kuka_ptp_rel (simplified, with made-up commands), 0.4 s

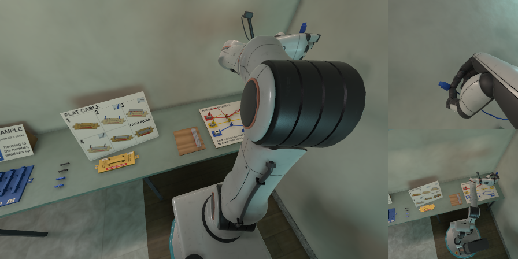R joints 19 2 110 113 -100 41, 483 -436 1371, 44 -89 -7, -87 -45 22, 0, tips 24 54 155, 27 74 157, 9 62 99, -14 58 88, -30 57 80. Torso joints 518. Base. Camera 13 134 1580, 59 -18 -78, -29 -96 0

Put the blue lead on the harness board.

PTP_REL {A1 9.89, A2 5.00, A3 9.78, A4 -26.61, A5 6.92, A6 2.83}
GRIP(0.4)
